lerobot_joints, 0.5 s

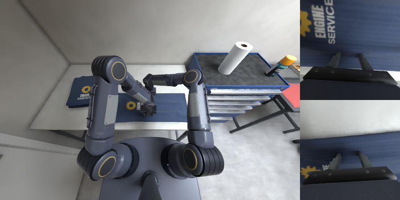R joints -3 75 30 72 -60 60 -124, 541 8 846, 0 0 -100, 0 -100 0, 57. L joints -27 59 0 111 -50 26 74, 381 9 846, 5 0 -100, -1 -100 0, 58. Torso joints 588. Base. Head 0 57. Camera 44 0 1588, 54 0 -84, 0 -100 0
{"right_j1.pos": -2.8, "right_j2.pos": 75.0, "right_j3.pos": 30.2, "right_j4.pos": 71.8, "right_j5.pos": -59.7, "right_j6.pos": 60.1, "right_j7.pos": -124.5, "right_grip.pos": 52, "left_j1.pos": -26.8, "left_j2.pos": 58.5, "left_j3.pos": 0.5, "left_j4.pos": 110.9, "left_j5.pos": -50.0, "left_j6.pos": 26.0, "left_j7.pos": 74.3, "left_grip.pos": 53, "t1.pos": 587.6, "forward.pos": 0.0, "left.pos": 0.0, "turn_left.pos": 0.0, "pan.pos": 0.0, "tilt.pos": 57.3}

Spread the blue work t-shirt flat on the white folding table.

{"right_j1.pos": -2.8, "right_j2.pos": 76.4, "right_j3.pos": 29.4, "right_j4.pos": 71.0, "right_j5.pos": -60.1, "right_j6.pos": 59.2, "right_j7.pos": -124.3, "right_grip.pos": 52, "left_j1.pos": -27.8, "left_j2.pos": 60.6, "left_j3.pos": -1.2, "left_j4.pos": 110.4, "left_j5.pos": -51.0, "left_j6.pos": 23.9, "left_j7.pos": 75.7, "left_grip.pos": 50, "t1.pos": 587.5, "forward.pos": -0.2, "left.pos": 0.1, "turn_left.pos": 0.0, "pan.pos": 0.0, "tilt.pos": 57.2}
